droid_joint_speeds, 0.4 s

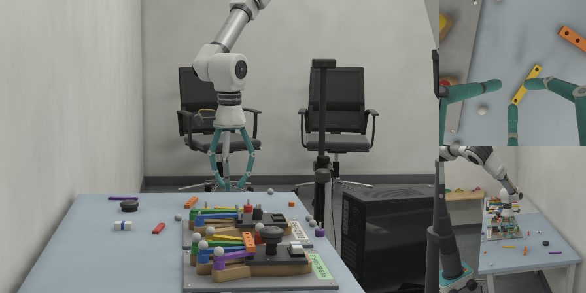R joints 60 92 -106 102 -101 46 -26, 261 -498 77, -1 0 -100, -75 -66 1, 36, tips 0 -24 200, 21 12 200, -21 12 200. Torso joints 533. Base. Camera 1353 867 458, -60 -78 -16, -79 61 0

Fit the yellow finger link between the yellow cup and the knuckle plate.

[-0.10, -0.01, -0.07, -0.09, 0.05, -0.20, -0.05, 0.80, 0.000, 0.000, 0.000, 0.000, 0.000, 0.000, 0.000, 0.000, 0.000, 0.000, 0.000, 0.000, 0.000]
